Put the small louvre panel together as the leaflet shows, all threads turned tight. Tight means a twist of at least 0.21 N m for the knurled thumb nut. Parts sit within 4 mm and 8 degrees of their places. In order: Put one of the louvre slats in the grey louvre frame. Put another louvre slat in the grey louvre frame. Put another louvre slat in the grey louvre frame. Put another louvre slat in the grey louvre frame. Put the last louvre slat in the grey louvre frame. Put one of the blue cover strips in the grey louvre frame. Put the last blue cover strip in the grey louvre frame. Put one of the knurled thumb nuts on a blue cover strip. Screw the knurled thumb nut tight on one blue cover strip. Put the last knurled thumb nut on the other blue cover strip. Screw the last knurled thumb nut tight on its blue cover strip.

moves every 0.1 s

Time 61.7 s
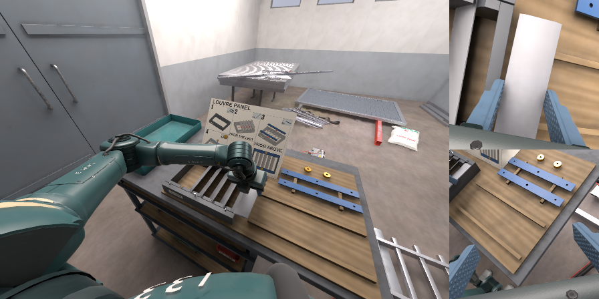C538 R616567273472570566593504536110e616585190 L520614332531593520587481454047e433565323

L450484517490502484500
L450487517490502484500
L449490517490501484500
L449492517490501484500
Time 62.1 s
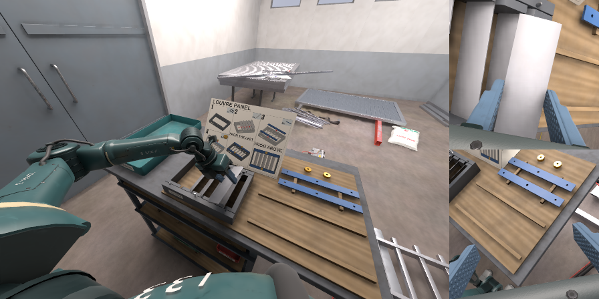C538 R616567273471570566593504536110e616585190 L499609339552585506578456457047e404563312

L448492517490501484500
L448492517490502484500
L448493517491502484500
L449493517491502483500
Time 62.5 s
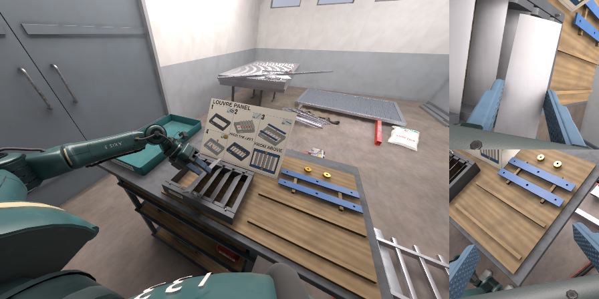C538 R616567273472570566593504536110e616585190 L478606346570571494565434463047e388559299

L452492516491502484500
L469494510494501490500
hold
hold
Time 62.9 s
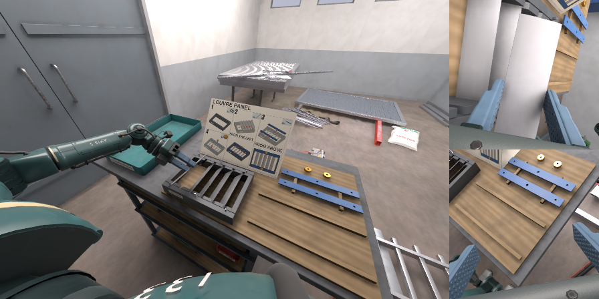C538 R616567273472570566593504536110e616585190 L467604350578562489556424467047e384559294

L501500500500500500500
L500500500
hold
L502501501
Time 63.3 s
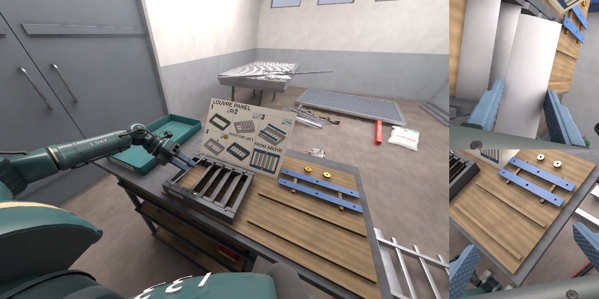C538 R616567273472570566593504536110e616585190 L467604350578562489556424467047e384559294

L506510510502500499500
L511519521503499498500
L514525526504498497500e517515515
L514524526504498498500
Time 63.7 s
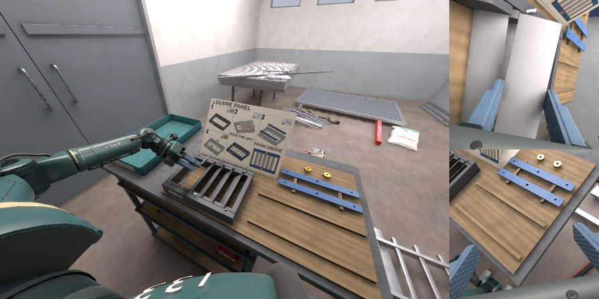C538 R616567273472570566593504536110e616585190 L472612358580560492554423465047e389564299

L507522521504498499500
L500520515
L496514508501499499500
L496507502
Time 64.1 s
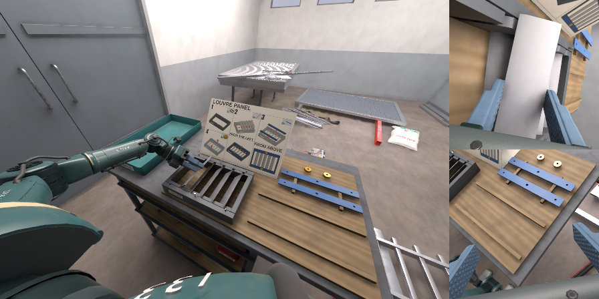C538 R616567273472570566593504536110e616586190 L472619364581559495554424464047e394568302

L496503498
L496503496500499500500
L495505498497497501500
L494508501495495503500
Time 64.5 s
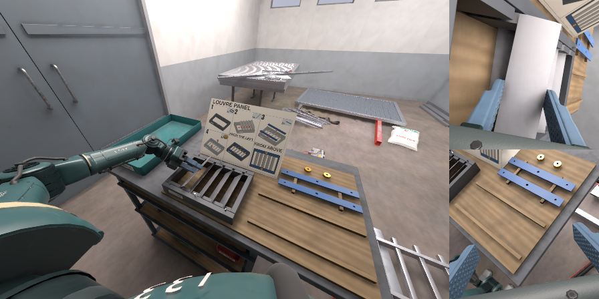C538 R616567273472570566593504536110e616586190 L470620363580560496555423467047e393568301

L494510503496496503500
L494510504498498501500
L496509503
L498505502
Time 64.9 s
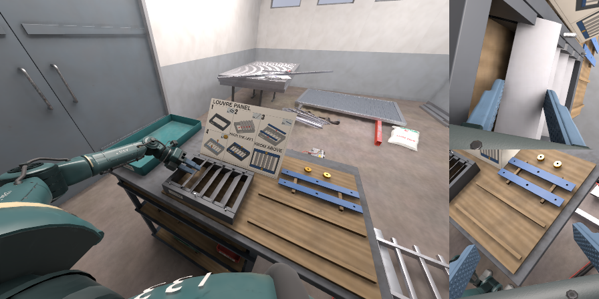C538 R616567273472570566593504536110e616586190 L468624365579561496558424471047e394569302

L500502500
hold
hold
L500504500503500506509
L500506500506500513500
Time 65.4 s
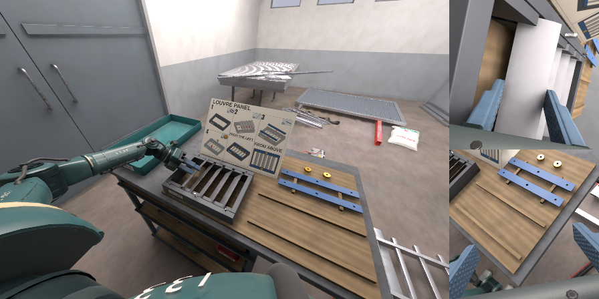C538 R616567273472570566593504536110e616586190 L467624365577563497560426470047e394568302

L500508500507500516500
L500510500507500516509
L498511501507500514500
L498509502507500512510
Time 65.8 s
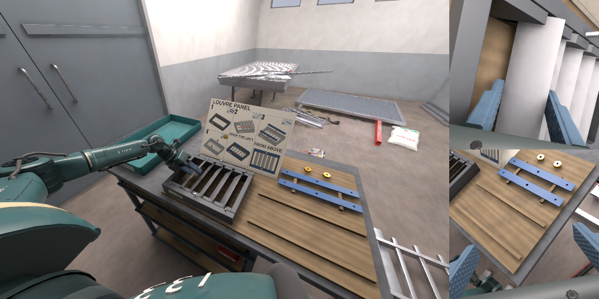C538 R616567273472570566593504536110e616586190 L467628365562578505574444463047e393565302

L497505502504500508503
hold
hold
hold
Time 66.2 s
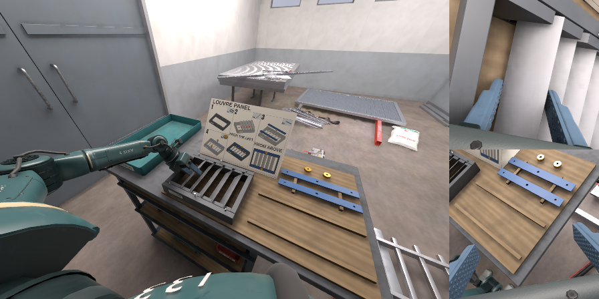C538 R616567273472570566593504536110e616585190 L466629365556582507578450461050e393564303

hold
hold
hold
L496493499
L491484499
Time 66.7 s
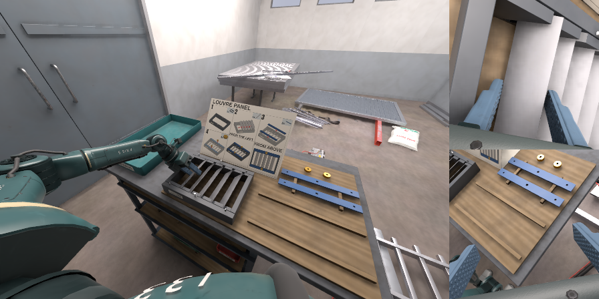C538 R616567273472570566593504536110e616585190 L465628365556582507578450461050e392564302

L491471499
L495462499500500500496
L499454499
L500454500
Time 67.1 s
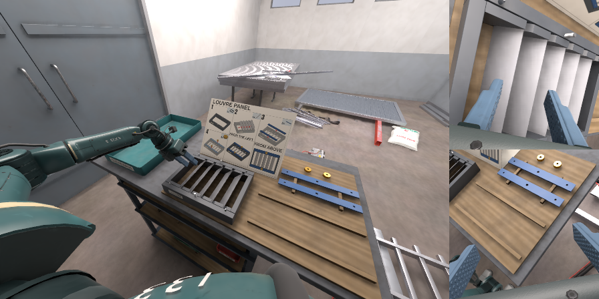C538 R616567273472570566593504536110e616586190 L463611365556582508578450461050e389558300

L500470500
L500488500
hold
hold
hold
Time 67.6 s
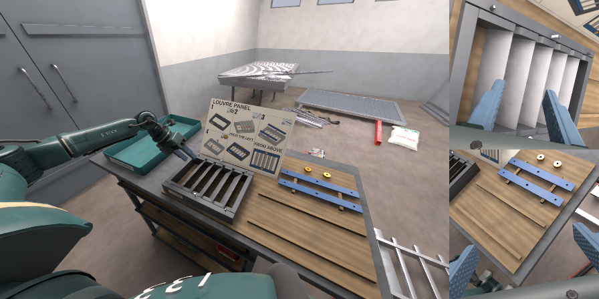C538 R616567273472570566593504536110e616586190 L463606365556582508578450461046e388556300

hold
B500499497
B500498489
B501497477
B501495463
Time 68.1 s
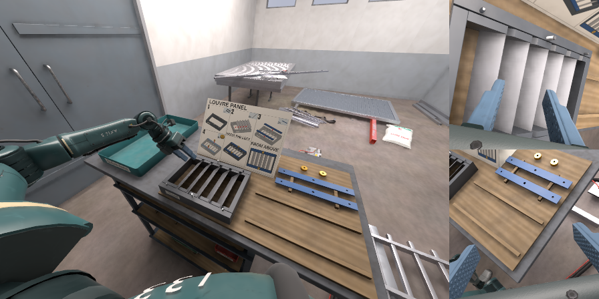C538 R616567273472570566593504536110e616586190 L463606365556582508578450461046e388556300

B501493452
B501491442
B502490434
B502490426
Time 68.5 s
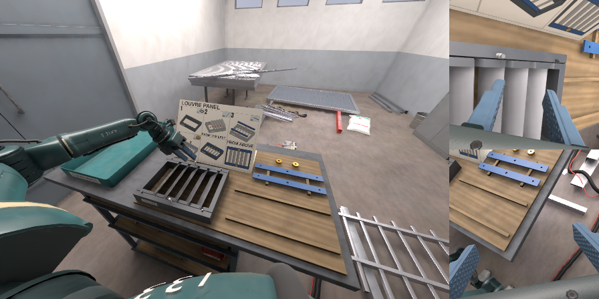C538 R616567273472570566593504536110e616586190 L463606365556582507578450461046e388556300

B501489422
B501488419
B502488419
B502489422
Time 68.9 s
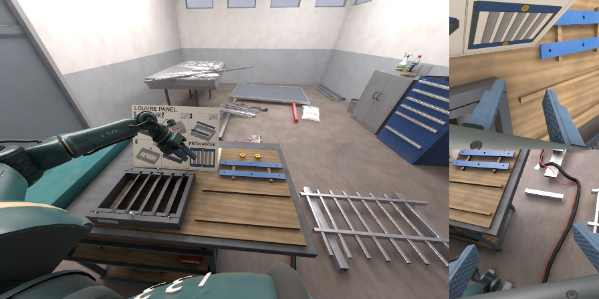C538 R616567273472570566593504536110e616586190 L463606365556582507578450461046e388556301

B501489425
B501490432
B501491439
B501493449
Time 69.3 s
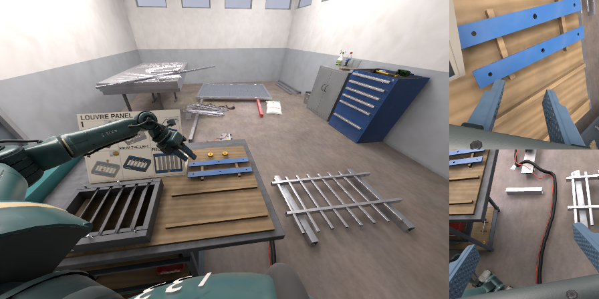C538 R616567273471570566593504536110e616586190 L463606365556582507578450461046e388556301

B501494460
B501496472
B501498484
hold
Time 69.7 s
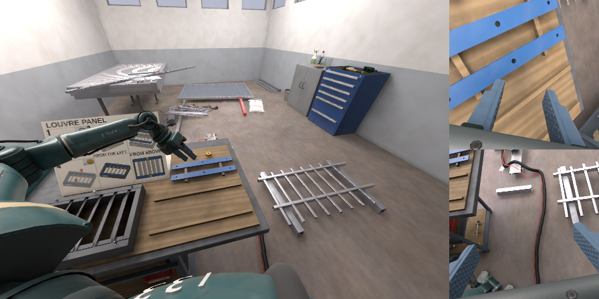C538 R616567273471570566593504536110e616586190 L463606365556582507578450461046e388556300

hold
hold
hold
hold
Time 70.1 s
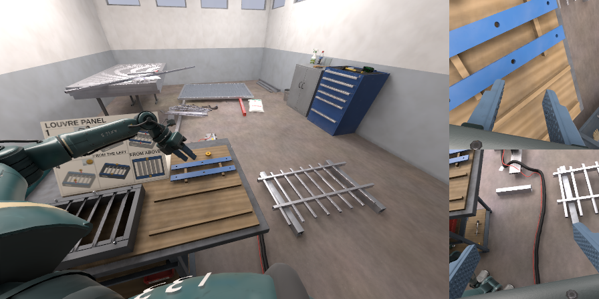C538 R616567273472570566593504536110e616586190 L463606365556582508578450461046e388556300

L499503505503507503500
L498505510506513506500
L499506513508517507500
L499507513508517507500
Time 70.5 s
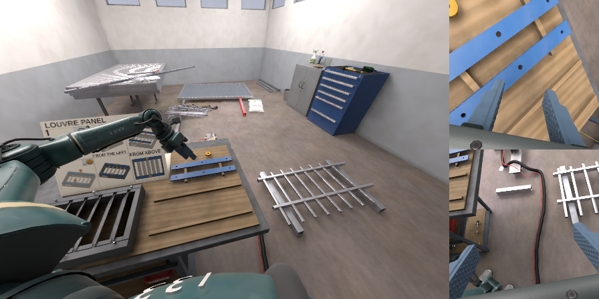C538 R616567273472570566593504536110e616585190 L462608369551586505572460443046e392557304

L498507513508517507500
L498507513508517507500
L498506513508517507500
L498506513508516507500
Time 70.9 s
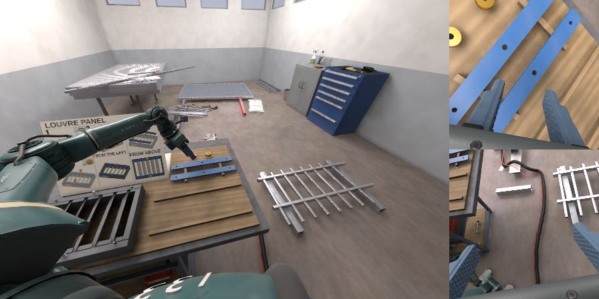C538 R616567273472570566593504536110e616586190 L462611375543590503559474423046e398559309

L498506514508516507500
L498507513508517507500
L498507514508517507500
L498506514509517507500
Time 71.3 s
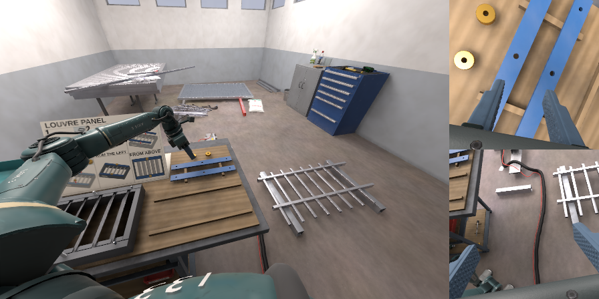C538 R616567273472570566593504536110e616586190 L461613380535594504540489409046e403559313

L498506514508516507500
L498506513508515507500
L498504508505510505500
hold
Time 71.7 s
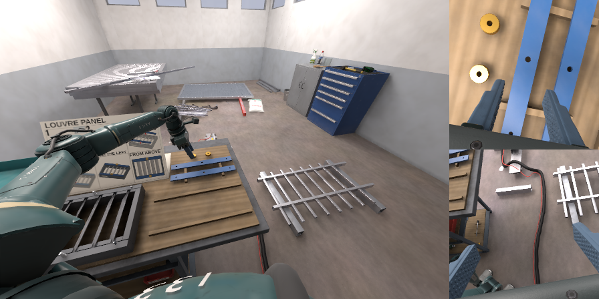C538 R616567273472570566593504536110e616585190 L460615385528596507523500403046e408559316

hold
hold
hold
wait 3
L503514501
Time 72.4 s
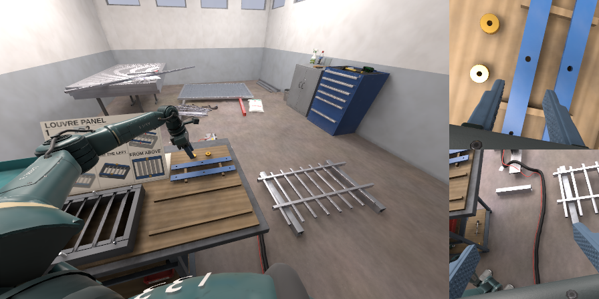C538 R616567273472570566593504536110e616586190 L460616385528596507524500403046e408559316

L506528501
L508533501
L507528501
L506521501
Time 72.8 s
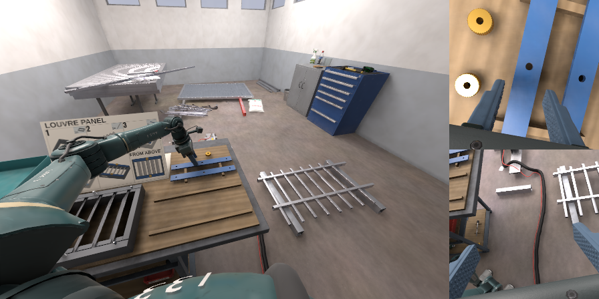C538 R616567273472570566593504536110e616586190 L463628385528596507524500403046e411564316

L504515501500500500460
L502509501500500500460
L501505500500500500460
hold
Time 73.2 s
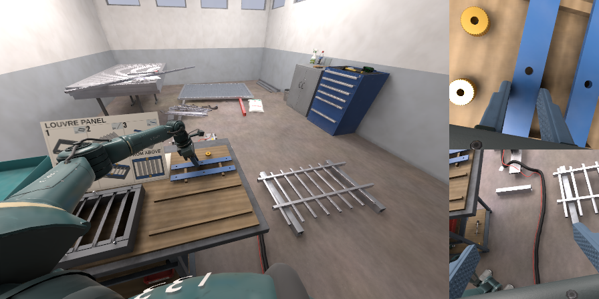C538 R616567273472570566593504536110e616586190 L464631385528596507524500403031e413566317

hold
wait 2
L500493500
L500484499
L501472496
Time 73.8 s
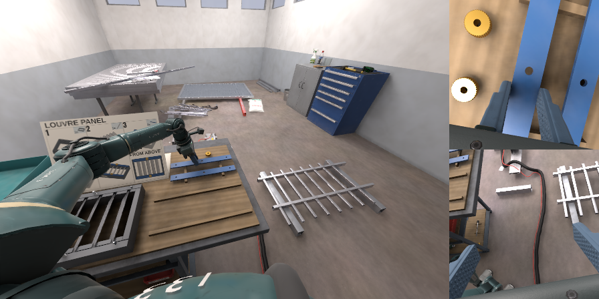C538 R616567273472570566593504536110e616586190 L464627385528596507524500403031e412564317

L502466489
L504468480
L506474471
L508478465
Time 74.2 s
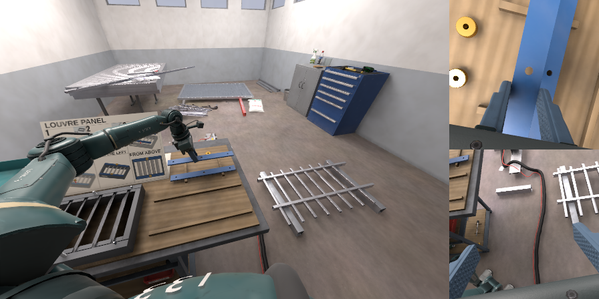C538 R616567273472570566593504536110e616586190 L466615376528596507524500403031e405560314

L508480466
L505487478
hold
hold
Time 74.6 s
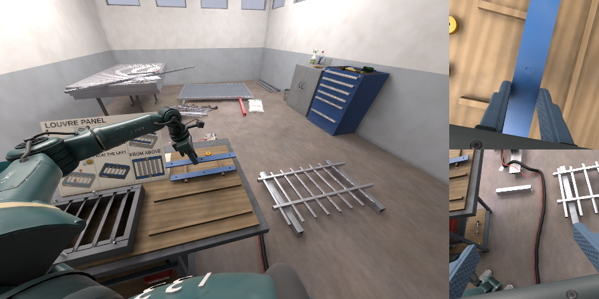C538 R616567273472570566593504536110e616585190 L467611368528596507524500403031e400558311

hold
B500500501
B500500509
B500500523
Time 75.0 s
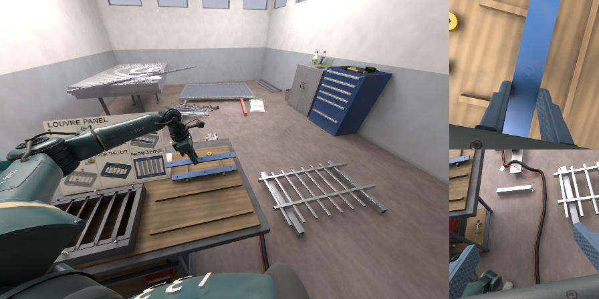C538 R616567273472570566593504536110e616586189 L467611368528596507524500403031e400558312

B500500539
B500500554
B500500564
B500501571
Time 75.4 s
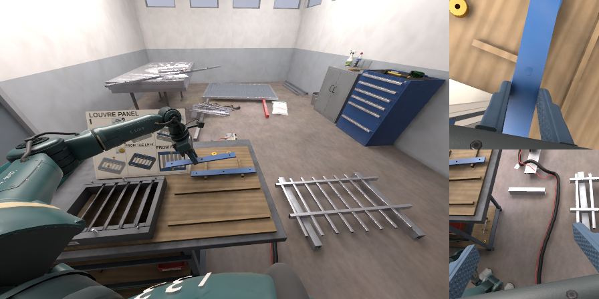C538 R616567273472570566593504536110e615585187 L467611368528596507524500403031e402558313

B500501573
B500500571
B500500564
B500500553
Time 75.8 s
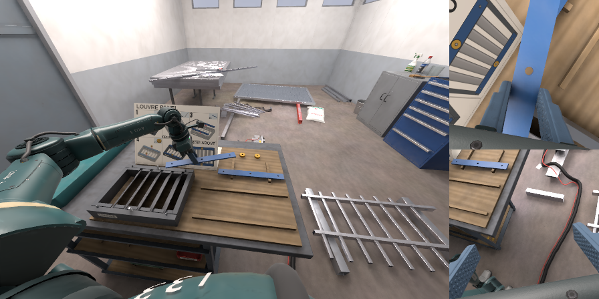C538 R616567273472570566593504536110e615585188 L467611368528596507524500403031e402558313

B500500538
B500500522
hold
hold
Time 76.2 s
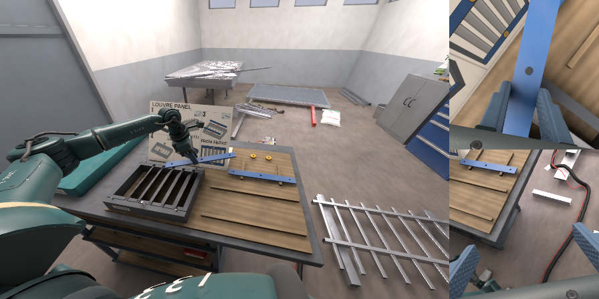C538 R616567273472570566593504536110e616585190 L468611368528596507524500403031e400558311

hold
hold
hold
L481495499500506500500
L462490498500512500500
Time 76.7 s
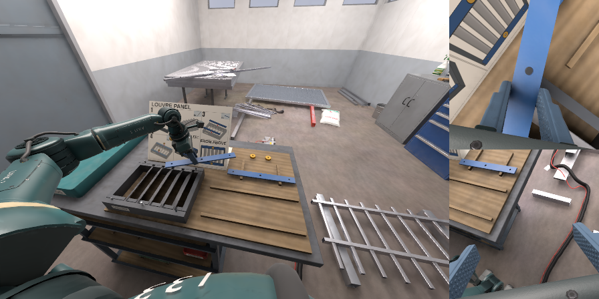C538 R616567273472570566593504536110e616586190 L465610368528596506521500402031e399557310

L449490498500514499500
L450494497500514499500
L451501498500514500500
L452507498501514500500
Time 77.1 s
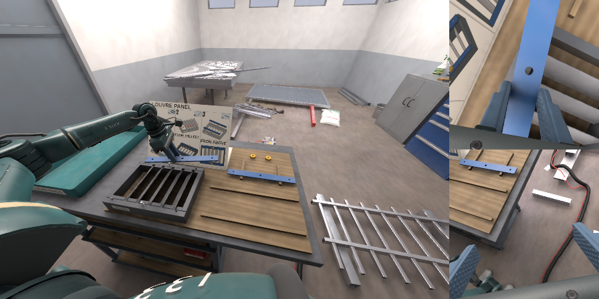C538 R616567273472570566593504536110e616586190 L445608367530596500500500400031e390555303

L452513498501514500500
L457515498500513500500
L473510498500508501500
L490503499
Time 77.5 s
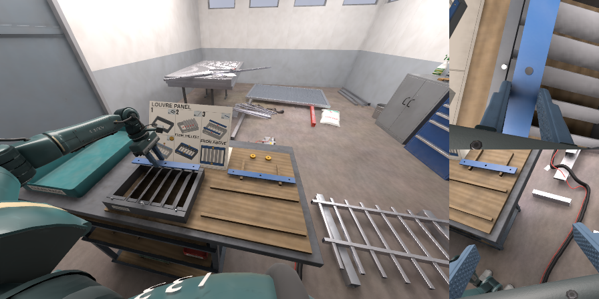C538 R616567273472570566593504536110e616586190 L428613366529596495483500401031e387555299

hold
hold
hold
hold
L501499501500501499500
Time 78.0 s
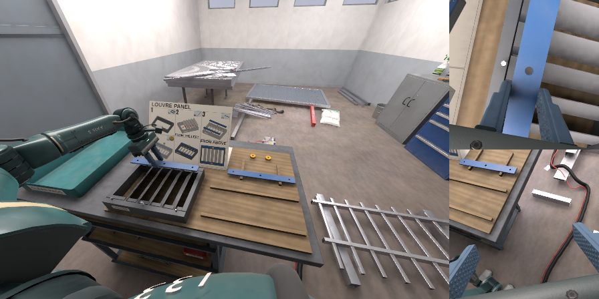C538 R616567273472570566593504536110e616586190 L428613366528596495483500401031e386555298

hold
hold
L500500500
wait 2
L502503510
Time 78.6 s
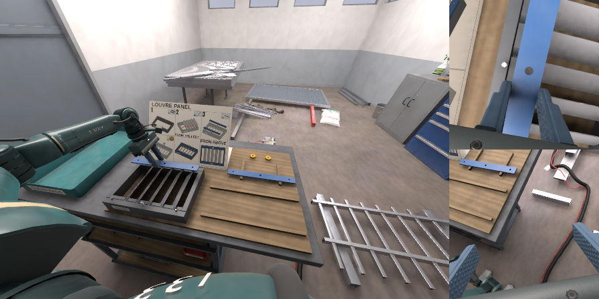C538 R616567273472570566593504536110e616586190 L428613366529596495482500402031e387555299

L504506519
L505509519
L503511513500500501500
L501511506
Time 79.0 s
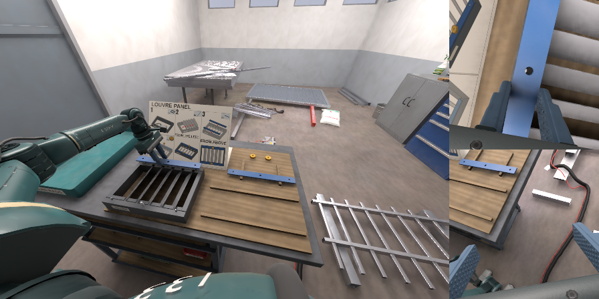C538 R616567273472570566593504536110e616585190 L429617373529596495482500402031e392557304

L500511502
L500510500
L500509500
L500507500
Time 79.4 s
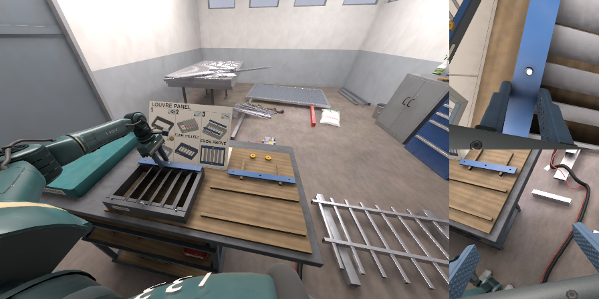C538 R616567273472570566593504536110e616586190 L429621374528596495482500402031e393559305

L500505500500500500510
L500502500500500500509
hold
hold
hold
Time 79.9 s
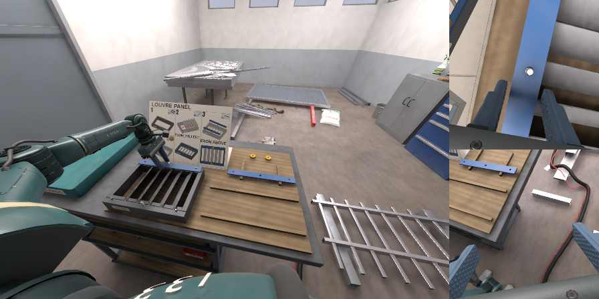C538 R616567273472570566593504536110e616586190 L429622374528596495482500402040e394559305

hold
L500492500
L502483500500500500506
L512475499
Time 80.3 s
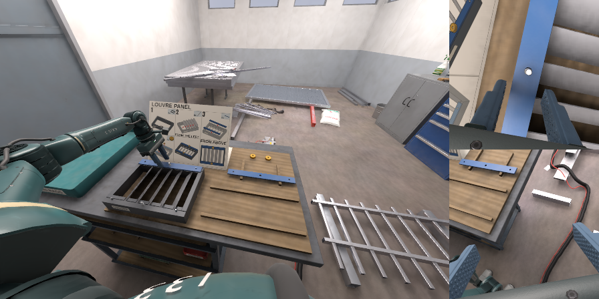C538 R616567273472570566593504536110e616586190 L430618374528596495482500402046e393558305

L525475498
L540484498
L551495498
L556502497e519502515
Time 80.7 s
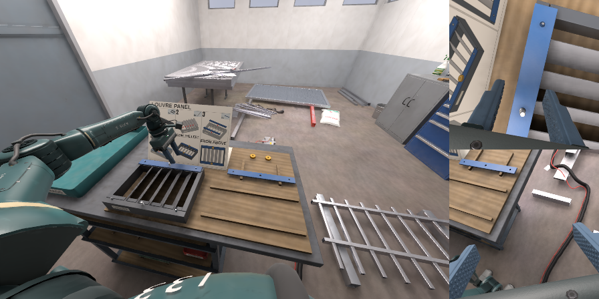C538 R616567273472570566593504536110e616586190 L448613373528596495482500402046e397558308

L556503496
L556502497
L555503497
L556503497
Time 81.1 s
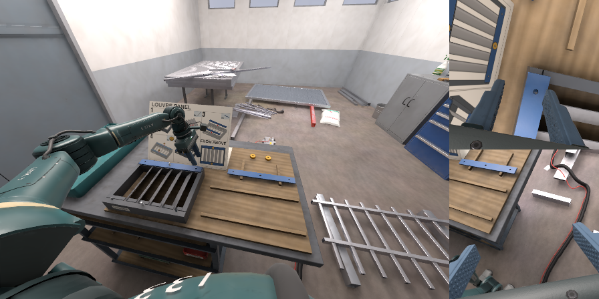C538 R616567273472570566593504536110e616586190 L471614371528596495482500402046e407559315

L555502496
L556502496
L555502497
L556502497
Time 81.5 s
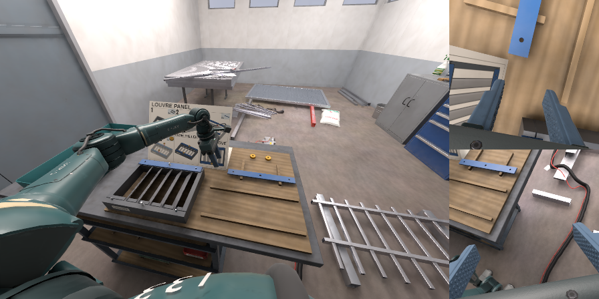C538 R616567273472570566593504536110e616586190 L494615370528596495482500402046e421561321

L556502497
L556502497
L556502497
L555503496500500500500
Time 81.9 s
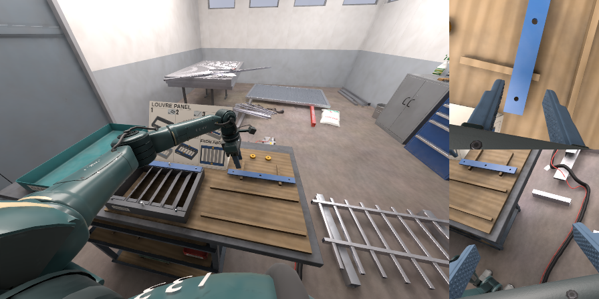C538 R616567273472570566593504536110e616586190 L517616369528596495482500402046e440562325

L551503496
L533501498
hold
hold
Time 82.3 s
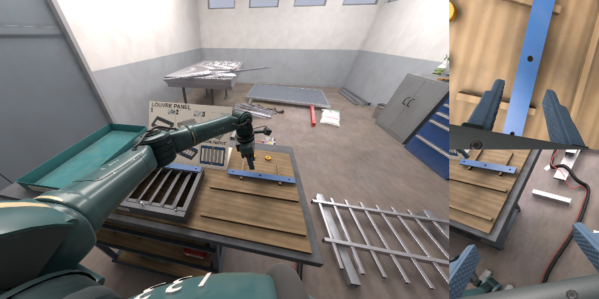C538 R616567273472570566593504536110e616586190 L529616368528596495482500402046e454561325

hold
hold
hold
L504514498500501500500
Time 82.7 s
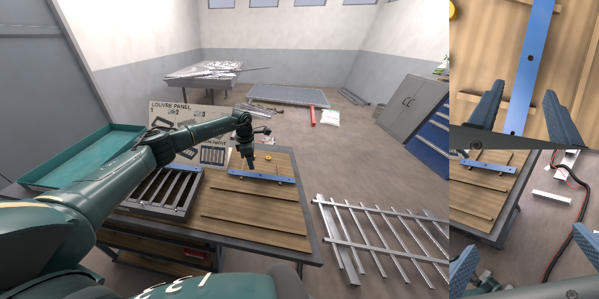C538 R616567273472570566593504536110e616586190 L528616368528596495482500402046e454562325

L508528496
L509532495499501500500
L508526496
L506520497
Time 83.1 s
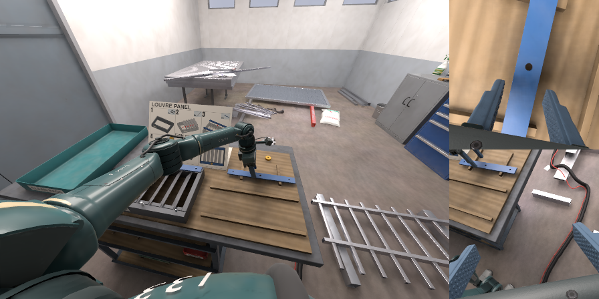C538 R616567273472570566593504536110e616586190 L532629366528596494481499402046e458566323

L505515498500500499460
L502509500500500499460
L501504500500500500460
L500501500501500500464
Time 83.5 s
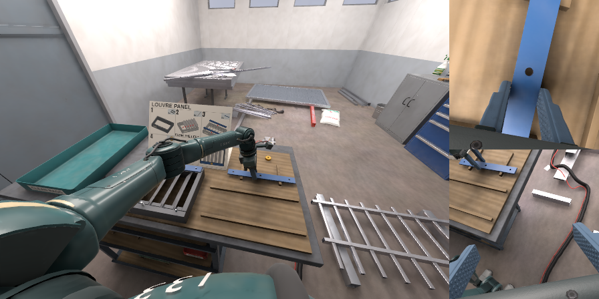C538 R616567273472570566593504536110e616586190 L533632366529596494481499402031e460568322

hold
hold
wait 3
L500492500
L498483500
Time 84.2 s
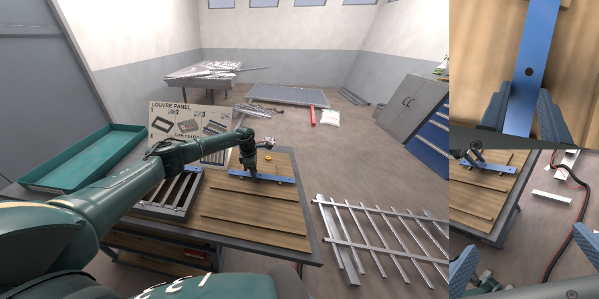C538 R616567273472570566593504536110e616586190 L533631366529596494481500402031e459568322

L491472498500496500500
L482469494500490500500
L472476490500485500500
L465487488499482500500
